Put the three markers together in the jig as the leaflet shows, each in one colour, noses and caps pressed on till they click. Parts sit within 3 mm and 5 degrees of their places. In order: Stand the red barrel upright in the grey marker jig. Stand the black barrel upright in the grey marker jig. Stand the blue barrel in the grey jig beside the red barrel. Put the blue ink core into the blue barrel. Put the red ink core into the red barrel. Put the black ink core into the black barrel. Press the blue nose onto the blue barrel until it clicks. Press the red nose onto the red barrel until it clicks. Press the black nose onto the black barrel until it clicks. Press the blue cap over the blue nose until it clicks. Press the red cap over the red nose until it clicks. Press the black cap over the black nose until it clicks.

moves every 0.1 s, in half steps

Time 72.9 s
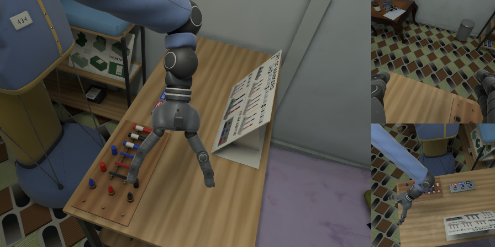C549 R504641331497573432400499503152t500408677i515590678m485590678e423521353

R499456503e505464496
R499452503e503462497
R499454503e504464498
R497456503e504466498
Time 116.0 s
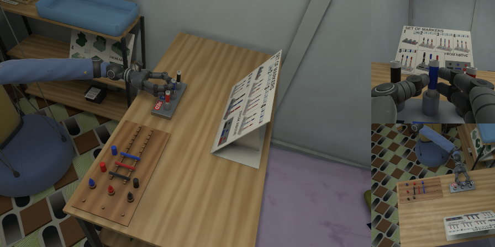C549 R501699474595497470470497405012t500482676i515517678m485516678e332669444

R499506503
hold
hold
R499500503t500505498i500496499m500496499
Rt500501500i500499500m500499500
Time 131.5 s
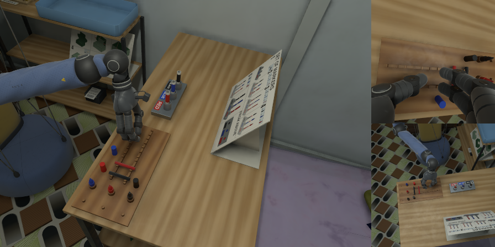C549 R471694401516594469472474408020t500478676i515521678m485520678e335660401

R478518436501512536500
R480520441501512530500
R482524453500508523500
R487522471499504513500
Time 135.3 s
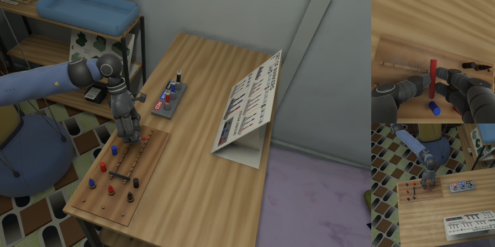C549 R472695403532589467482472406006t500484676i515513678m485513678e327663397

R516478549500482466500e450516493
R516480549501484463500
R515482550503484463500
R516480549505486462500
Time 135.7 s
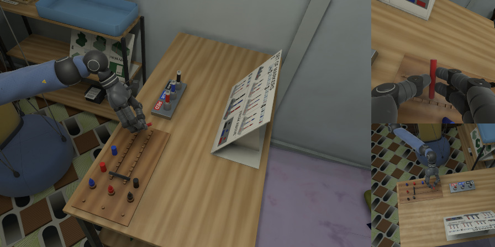C549 R476691413556578473487476404006t500485676i515513678m485513678e317665394

R517480551505488462500
R517480551505490462500e468504484
R517480551505492462500
R518482553507496461500
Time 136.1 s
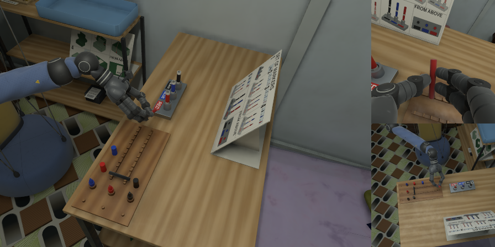C549 R481687424577561481488483402006t500485676i515513678m485513678e311666391

R519482555506498459500
R521480556504500460500e493510522
R521480556502502461500e501512532
R523480560502504461500e509514548
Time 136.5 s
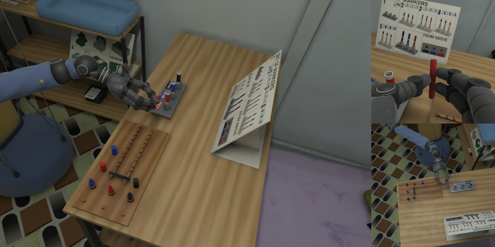C549 R486682435591538483485491402006t500485676i515513678m485513678e310668396

R522480564502506461500e514516561
R525478567502506461500e523516573
R527482571500506461500e530514580
R526488569498506467500e536508578
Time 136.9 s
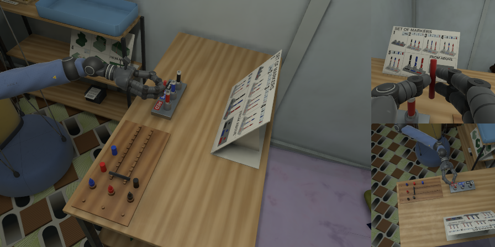C549 R492678449597511480480498402006t500485676i515513678m485513678e314671410

R523494560499506475500e535504570
R513504540499504485500
R504512518t500504499i500497499m500497499
hold
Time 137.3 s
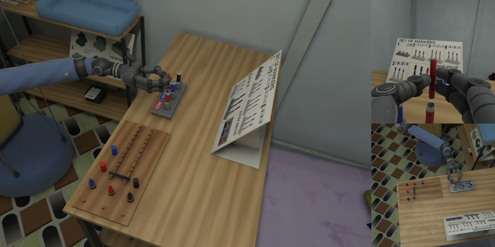C549 R495678458597499477477499403006t500485676i515513678m485513678e318672421

R498502501
Rt500505498
hold
hold
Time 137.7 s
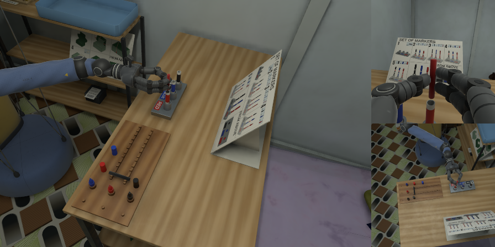C549 R495679458597500477477499403006t500484676i515513678m485513678e318672421

hold
hold
R500498504
hold
hold
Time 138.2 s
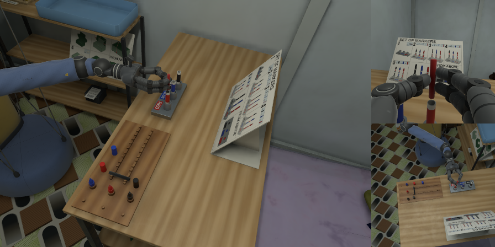C549 R495679458597500477477499403006t500484676i515513678m485513678e319672421

hold
R498502501502500499500
R497510499
R498512501
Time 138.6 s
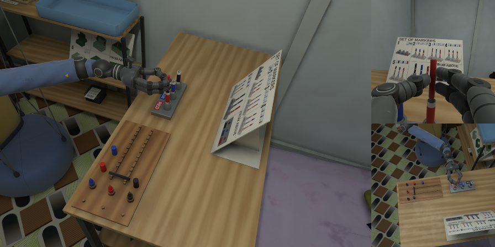C549 R495681458597500477477500403006t500484676i515513678m485513678e318672422

R498510501
R499510503
R499510503
R499512503
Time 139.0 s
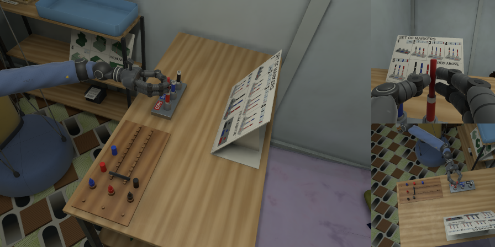C549 R495683458597500477477500403006t500484676i515513678m485513678e318672422

R498514501
hold
hold
R499498503
hold
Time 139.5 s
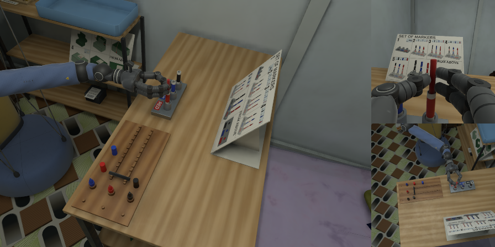C549 R495685457597500477477500403006t500484676i515513678m485513678e318673423

Rt500504498i500497499m500498499
Rt500501500i500499500m500499500
Rt500499500i500501500m500501500
Rt500498500i500502500m500502500
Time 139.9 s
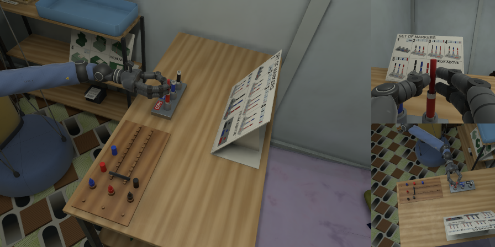C549 R495685457597500477477500403008t500483676i515514679m485514678e318673423

Rt500497500i500504500m500503500
Rt500496500i500505500m500505500
Rt500496500i500506500m500505500
Ri500504500
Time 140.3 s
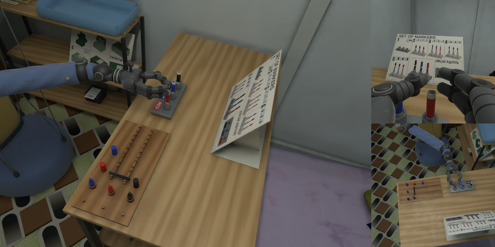C549 R495685458597500477477500403018t500479676i515519678m485519678e318673423

hold
hold
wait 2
R497486497501500502500e503496486
R492478486501500504500
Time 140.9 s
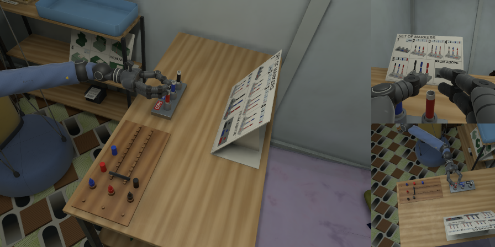C549 R495684457597501477477500403020t500478676i515521679m485520678e318672422

R484480463504500511500
R474490443508500521500
R469498430509500529500e465496436
R468504427511500534500e471492434
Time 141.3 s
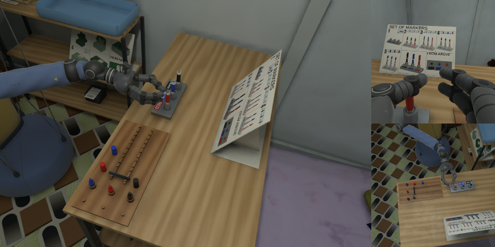C549 R489683444596518477476502403020t500478676i515521679m485520678e312672412

R471506428510500537500e477490438
R473508433508502538500e485490448
R474506437506502538500e492488456
R476506441506502538500e499490464
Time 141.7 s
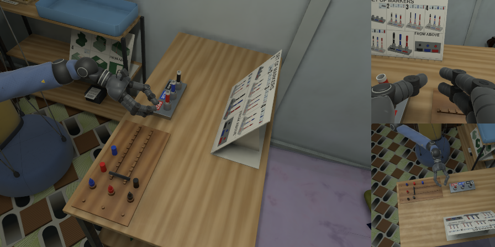C549 R483686429587545478475501403020t500478676i515521679m485520678e308670401

R476506441504502539500e505490474
R477506445502504540500e512494491
R477504445502504540500e519496506
R478506448502506540500e524500519
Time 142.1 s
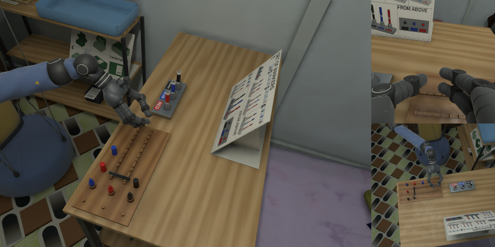C549 R478689416570568477473495404020t500478676i515521679m485520678e309669397

R480506448500506539500
R481508449498506539500
R480510448498508539500
R481506449498508539500
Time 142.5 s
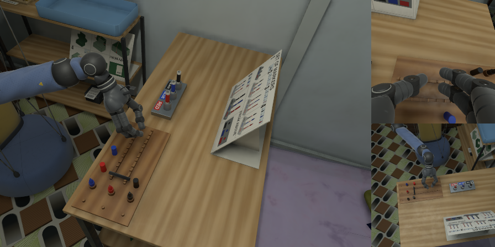C549 R473691405547584473471487405020t500478676i515521679m485520678e317668401

R480508448498508539500
R482508447498508539500
R480510448498510539500
R481512443498510539500
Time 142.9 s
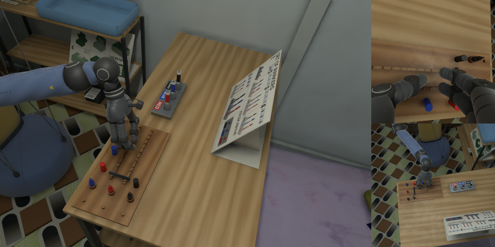C549 R468694392520593470470477407020t500478676i515521679m485520678e327664401

R479516439500510539500
R477518440499510537500
R479518444499508532500
R482520453499506526500
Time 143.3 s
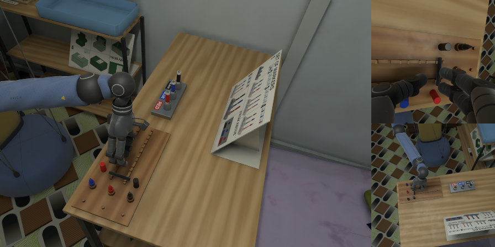C549 R463699379495595470471469409020t500478676i515521679m485520678e337658398

R488520473499504515500
R492516486
R496508495
hold
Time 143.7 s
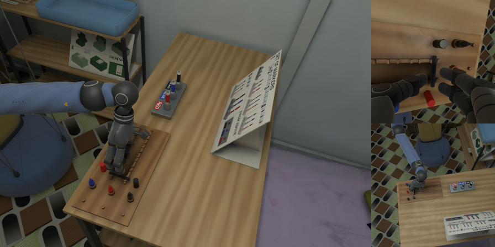C549 R462702376490595469472468410020t500478676i515521679m485520678e339657397

hold
R496520495
R494540489499498498500
R493542488
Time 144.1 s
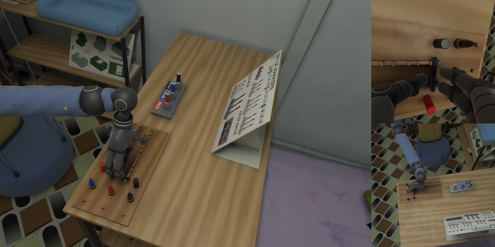C549 R461708375490595469472468410020t500478676i515521679m485520678e338657397

R496528491t500503500i500495499m500496500
R496518495t500504500i500494499m500495500
R497510499
R498504501t500504500i500495500m500495500
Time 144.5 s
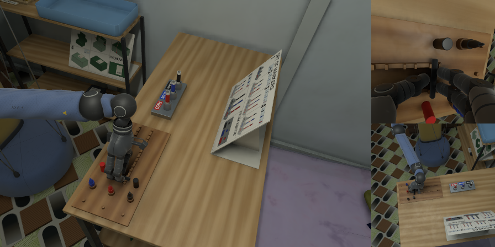C549 R461712373491595469472468409011t500482676i515516678m485516678e337658397

R498502501t500504500i500501500m500495500
R498502501m500500499
Rt500504501m500501500
Rt500501500i500498500m500497499
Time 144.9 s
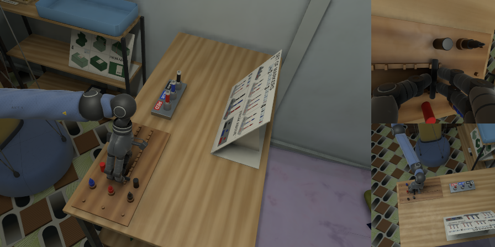C549 R461712373491595469472468409008t500486676i515517678m485516678e337658398

Rt500502499i500494499m500493499
Rt500504497i500491497m500490497
Rm500492497
Rt500506498i500493498
